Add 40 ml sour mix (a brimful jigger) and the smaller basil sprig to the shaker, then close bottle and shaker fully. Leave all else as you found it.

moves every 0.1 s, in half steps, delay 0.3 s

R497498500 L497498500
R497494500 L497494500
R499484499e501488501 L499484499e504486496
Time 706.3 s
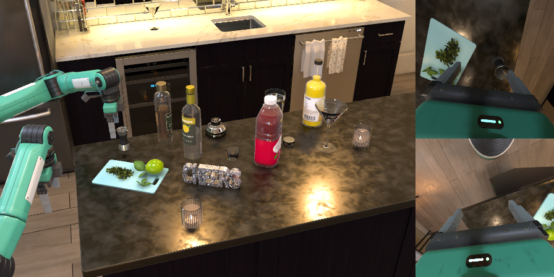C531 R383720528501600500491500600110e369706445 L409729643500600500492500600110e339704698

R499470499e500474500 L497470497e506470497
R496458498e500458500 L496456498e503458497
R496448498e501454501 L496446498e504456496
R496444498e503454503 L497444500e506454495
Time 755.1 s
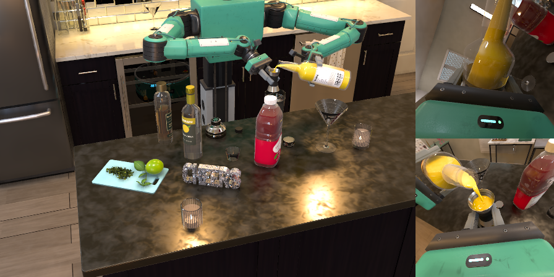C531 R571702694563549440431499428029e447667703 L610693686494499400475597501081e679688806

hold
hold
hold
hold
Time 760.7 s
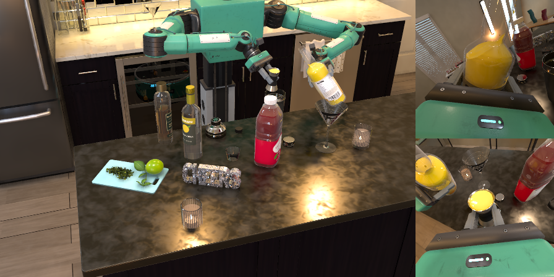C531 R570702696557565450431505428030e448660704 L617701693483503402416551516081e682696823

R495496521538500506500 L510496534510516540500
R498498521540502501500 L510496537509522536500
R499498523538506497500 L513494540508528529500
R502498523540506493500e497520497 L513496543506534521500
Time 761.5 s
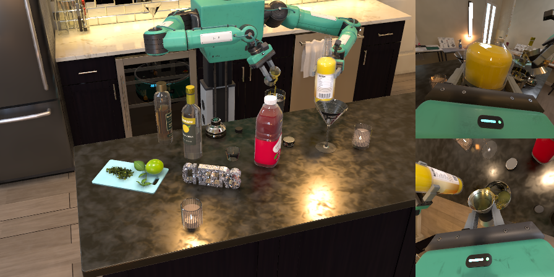C531 R571702703553584488429536440030e449660704 L623702706453501412412502547081e682698841

R509494513541514473500 L506496533499532499500e499508496
R511492512538514470500 L504492521497520500500e499506490
R512492510536516469500 L500494511497510500500e499506490
R511492509539516469500 Le500502492
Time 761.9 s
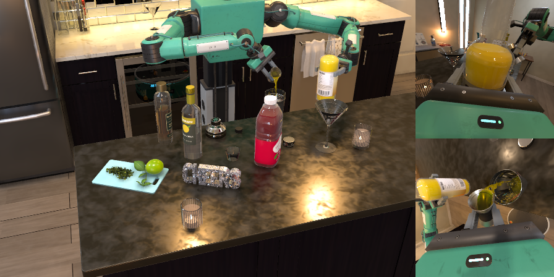C531 R574701707566575510433564463029e444672703 L626702715428501431431501572081e682697846

R510490507541516467500 L496494504500500500500
R508488503541518467500
R506486500545516466500
R503484494548516466500
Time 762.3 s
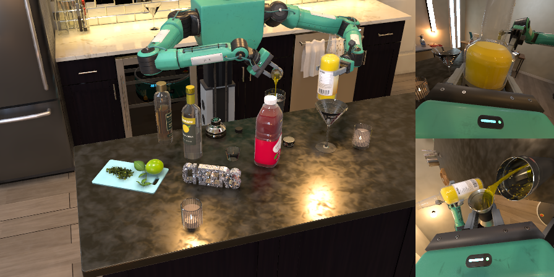C531 R577700708580557519444582488029e440681704 L627702717425501434434501575080e682697846

R500484492548516466500
R499484490545516469500e493578525
R499488493535512476500e498562521
R497490497525508482500e501544516 L496492504499500501500
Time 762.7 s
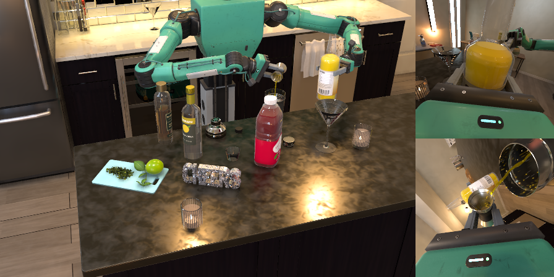C531 R578697707594525523469591527029e436701709 L627702717425501434434501575080e682697846

hold
R497496503
hold
hold
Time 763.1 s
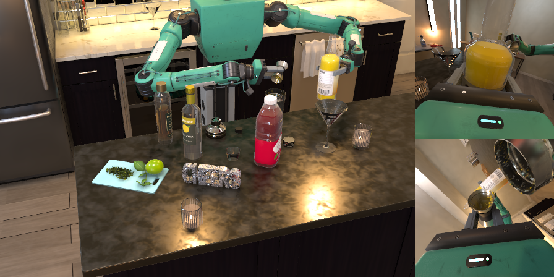C531 R579696705598509520483587546029e435710713 L627702717425500434434501575080e682697846

hold
hold
L497492503501500501500
hold
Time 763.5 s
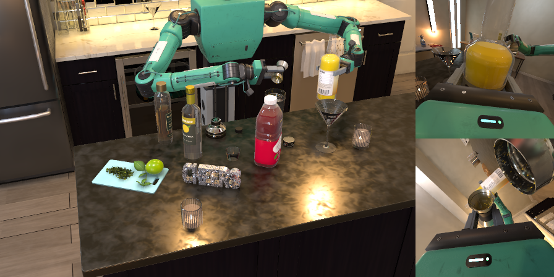C531 R579696705598509520483587546029e435710713 L627702717425500434434501575080e682697846

R494496503501500499500
R494496500494500503500 L494494503
R493496496480500508500
R489496488460500516500
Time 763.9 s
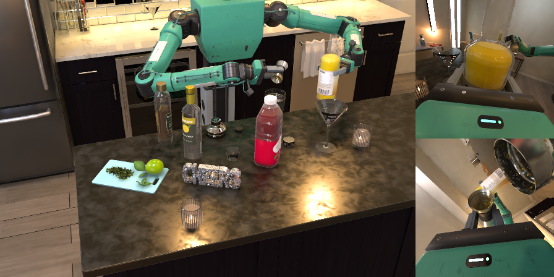C531 R579696705598509520483587546029e435710713 L627702717425500434434500575080e682697846

R485494478440500526500
R478492468425500534500e492384474
R472488464420500537500e495378480
R448486459424504536500
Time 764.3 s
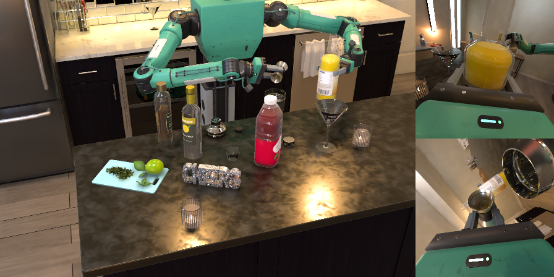C531 R578696703596520517476593528029e434704711 L627702716425500434434500575080e682697846

R414480455438510533500
R386474454457514524500
R374472456473518517500e412462541
R373470455483518514500e415468547
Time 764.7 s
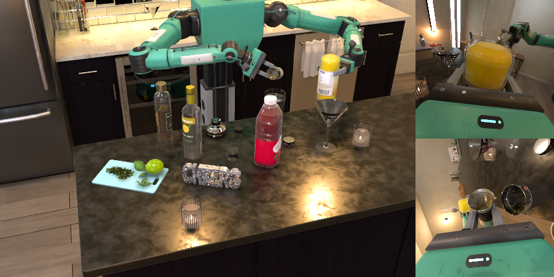C531 R568693693586551492449582475029e427677709 L627702717425500434434500575080e682697846

R377466453485520511500
R381464452486520508500
R383462451486520508500 L500492503
R380462451486520508500
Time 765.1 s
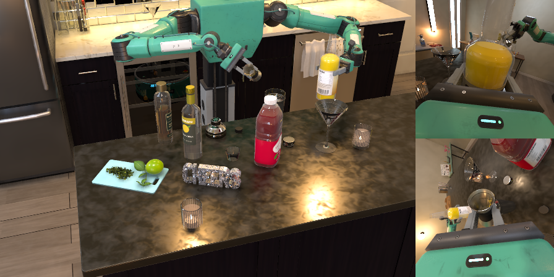C531 R542687683578557472437572470029e409671719 L626702717425500434434500575080e682698846

R379462449484522507500e442492555
R377462451484522507500e446490556
R376466452484522507500e447498558
R376470452484522507500e451506556
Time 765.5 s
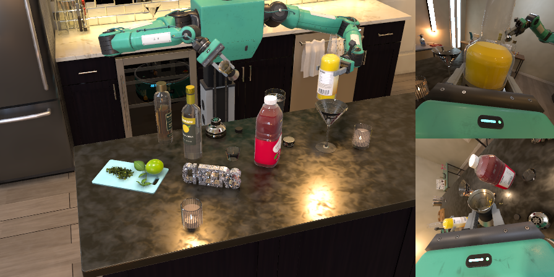C531 R517680672569557455429565472029e394669731 L627702717425500434434500575080e682697846

R374474453484522507500e459502555
R373478455484524507500
R371484459486524508500
R371494462487522509500
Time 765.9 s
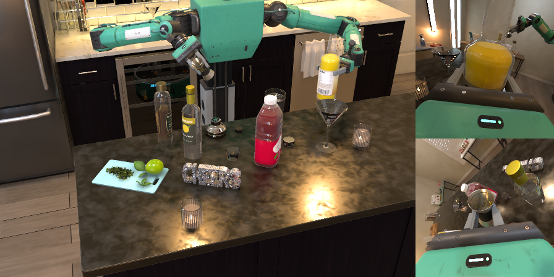C531 R492674661558554439422558477029e383669743 L627702717425500434434500575080e682697846

R370504463485522511500
R370516466487524512500
R369528472488524514500
R373542476491524517500
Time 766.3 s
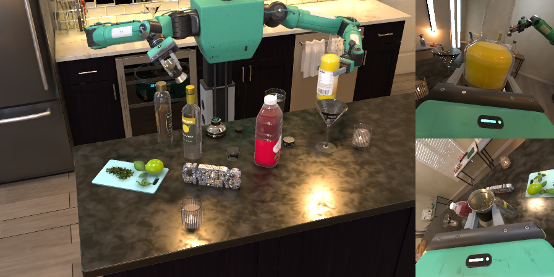C531 R465672652544550425415551485029e376672755 L627702717425500434434500575080e682698846

R379556482491524520500
R389570489494522522500
R398582497495518524500
R411596504498516524500
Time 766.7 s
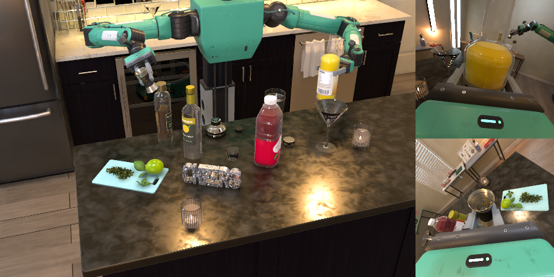C531 R439681646524548416409540497029e371674766 L626702717425500434434500575080e682698846

R423606512501516527500
R440612521502514526500
R455616531502510526500
R469618537503508524500
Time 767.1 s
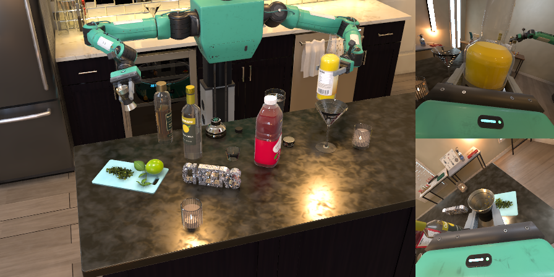C531 R422698645507549413404526506029e369675772 L626702717425500434434500575080e682698845

R482616542502506523500
R490612536502504517500
R495606527501502510500
R497590514500502506500
